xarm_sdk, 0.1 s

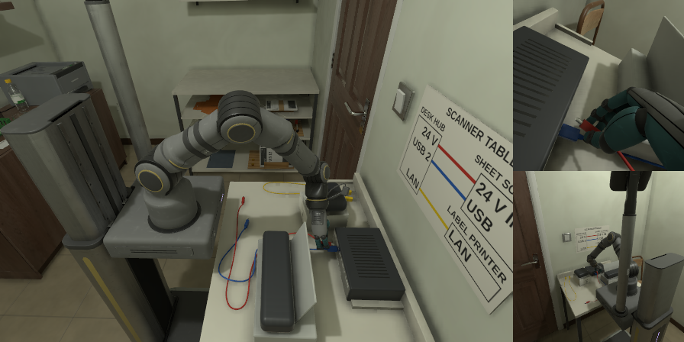R 499 -15 842, 28 7 -96, -28 -95 -15, 6, tips 13 30 104, 21 48 106, 5 49 105. Base. Camera 329 -545 1494, -4 81 -59, 100 4 -2
arm.set_servo_cartesian([499.3, -14.9, 841.8, -171.1, -14.4, -18.8])
arm.set_gripper_position(64)
arm.move_thumb(12.7, 29.9, 104.1)
arm.move_index(21.1, 48.3, 105.5)
arm.move_middle(4.6, 48.7, 104.7)
base.move(0.0, 0.0, 0.0)

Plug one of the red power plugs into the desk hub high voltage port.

arm.set_servo_cartesian([498.4, -23.1, 839.7, -172.0, -15.1, -18.3])
arm.set_gripper_position(0)
arm.move_thumb(15.6, 50.7, 95.2)
arm.move_index(18.3, 37.1, 101.3)
arm.move_middle(4.7, 39.2, 99.9)
